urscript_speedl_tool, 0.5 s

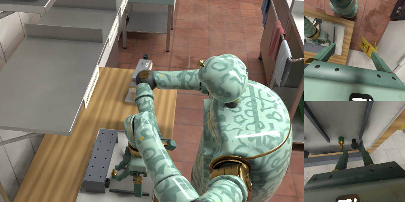R -111 1138 861, -65 76 -7, 12 1 -99, 40. L -18 869 646, 0 100 -1, -11 -1 -99, 110. Base. Camera 1221, 1 66 75, 100 -2 0

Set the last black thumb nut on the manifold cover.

speedl(in_tool([-0.018, -0.001, 0.042, -0.02, 0.18, 0.00]), a=5) # right
rq_move(163) # right
speedl(in_tool([0.000, 0.000, 0.000, 0.00, 0.00, 0.00]), a=5) # left
rq_move(0) # left
set_base([0.000, 0.000, 0.000])
